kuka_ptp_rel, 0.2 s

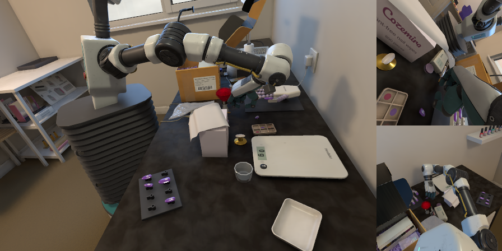R joints -39 119 46 -17 104 -1, 436 -533 803, 19 20 -96, -69 73 1, 7, tips 17 31 107, 18 63 108, 7 43 74, -10 40 66, -21 39 59. Torso joints 137. Base. Camera -5 -1057 1195, 31 78 -55, 87 -46 -16

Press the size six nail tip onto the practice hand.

PTP_REL {A1 -1.61, A2 2.86, A3 -1.09, A4 -4.51, A5 2.18, A6 -9.30}
GRIP(6.5)
